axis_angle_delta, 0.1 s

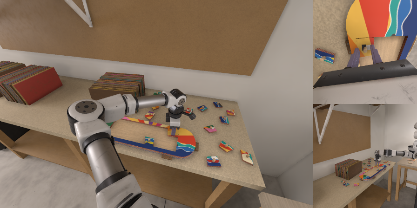R 737 14 39, 0 -1 -100, -100 -10 0, 32. Base. Head 11 39. Camera 254 16 607, 76 15 -63, 19 -98 0

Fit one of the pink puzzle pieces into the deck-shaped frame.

position: 0.4 -1.2 1.6; rotation: 0.00 0.00 1.00 0.5
